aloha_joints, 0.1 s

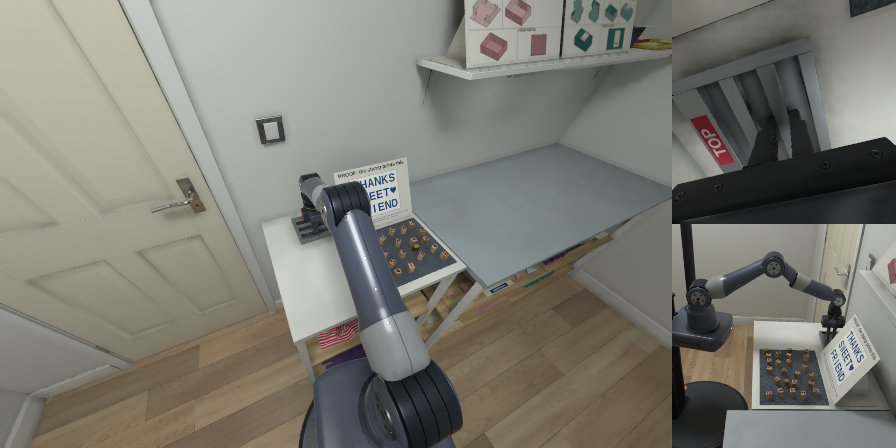R joints -11 68 41 0 70 87, 685 125 26, 1 0 -100, -97 -24 -1, 16. Torso joints 475. Base. Camera 23 141 702, 70 -11 -70, -16 -99 0
[-0.197, 1.194, 0.715, -0.001, 1.224, 1.524, 0.14, 0.475, 0.000, 0.000, 0.000]

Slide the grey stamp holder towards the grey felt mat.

[-0.199, 1.178, 0.748, -0.001, 1.208, 1.526, 0.00, 0.475, 0.000, 0.000, 0.001]
